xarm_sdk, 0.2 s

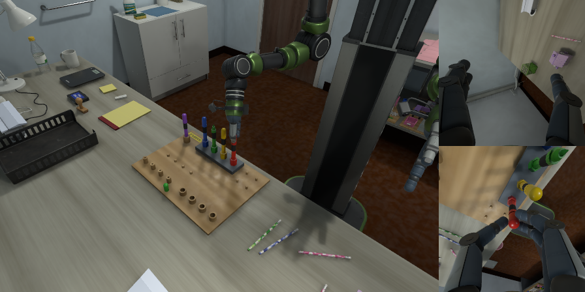R 408 -281 167, -4 0 -100, -87 -50 3, 11, tips 0 -14 145, 12 14 146, -12 15 146. L 546 222 406, 86 0 -51, -51 0 -86, 126, tips 0 75 145, 12 -74 147, -12 -74 147. Base. Camera 1047 142 775, -60 -46 -65, -60 80 -1
right.set_servo_cartesian([408.3, -281.4, 166.9, 178.1, 0.9, -60.0])
right.set_gripper_position(77)
right.move_thumb(0.0, -14.2, 145.2)
right.move_index(11.5, 14.0, 146.5)
right.move_middle(-11.5, 14.7, 146.3)
left.set_servo_cartesian([545.6, 222.4, 405.6, -120.8, 0.0, -89.9])
left.set_gripper_position(850)
left.move_thumb(0.0, 75.2, 145.4)
left.move_index(11.5, -74.1, 146.5)
left.move_middle(-11.5, -74.1, 146.5)
base.move(0.0, 0.0, 0.0)

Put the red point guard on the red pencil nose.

right.set_servo_cartesian([409.3, -281.5, 182.3, 178.1, 0.9, -60.0])
right.set_gripper_position(142)
right.move_thumb(0.0, -20.2, 145.2)
right.move_index(11.5, 20.0, 146.5)
right.move_middle(-11.5, 20.7, 146.3)
left.set_servo_cartesian([545.8, 222.4, 405.5, -120.8, 0.0, -89.9])
base.move(0.2, 0.0, 0.0)
